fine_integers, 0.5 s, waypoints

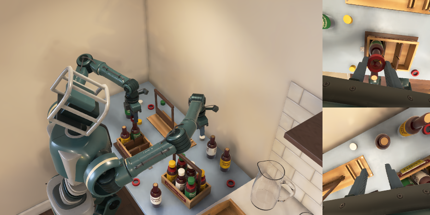R 604 -111 187, 11 -2 -99, -22 -98 0, 42. L 373 156 191, 0 0 -100, -13 -99 0, 38. Base. Camera -226 -1058 1440, 40 63 -66, 84 -55 -2
60378,-11083,18687,31069,-3411,1812,4246,37297,15601,19125,31330,-1972,-11,3794,0,0,0

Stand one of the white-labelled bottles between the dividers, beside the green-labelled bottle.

65486,-15573,18551,31124,-2102,2676,4246,37327,15580,19040,31312,-2001,2,3515,-11,9,0
